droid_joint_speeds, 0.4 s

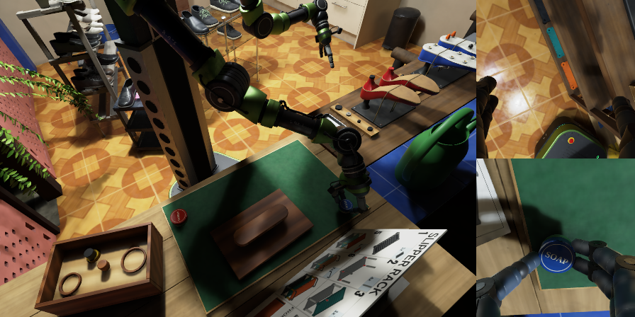R joints -11 32 43 -40 -49 -115, 699 -156 42, 6 -3 -100, -83 55 -7, 34, tips 0 -25 144, 12 26 146, -12 25 146. L joints 63 15 76 50 -102 59, 402 591 88, 31 2 -95, 52 -84 15, 126, tips 0 75 145, 12 -74 147, -12 -74 147. Torso joints 697. Base. Camera 651 -657 780, -37 53 -76, 87 49 -8

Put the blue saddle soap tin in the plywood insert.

[0.08, -0.38, 1.04, 0.18, -0.62, -0.33, 0.85, 0.000, 0.000, 0.000, 0.000, 0.000, 0.000, 0.000, 0.000, 0.000, 0.00, 0.00, 0.00, 0.00, 0.00, 0.00, 0.00, 0.000, 0.000, 0.000, 0.000, 0.000, 0.000, 0.000, 0.000, 0.000, 0.000, 0.000, 0.000, 0.000]
